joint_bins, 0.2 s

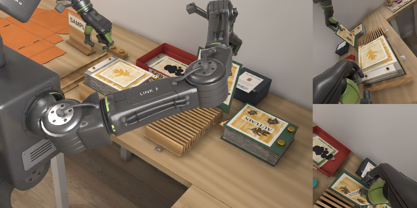R joints 111 42 -102 71 89 -69 32, 629 -280 983, -9 2 -100, 100 -2 -9, 0, tips 15 40 124, 24 54 125, 6 54 125, -10 41 57, -21 41 52. L joints 109 44 -105 96 122 -55 -33, 490 112 930, 0 0 -100, -25 97 0, 19, tips 17 -23 107, 17 -70 108, 6 -44 74, -10 -40 66, -21 -39 60. Torso joints 301. Base. Camera -381 -716 1632, 66 43 -62, 59 -80 7

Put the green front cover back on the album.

135 117 133 104 142 109 126 0 128 128 128 128 128 128 128 128 128 128 128 128 128 128 128 142 139 114 128 115 137 163 49 128 128 128 128 128 128 128 128 128 128 128 128 128 128 128 128 128 128 128
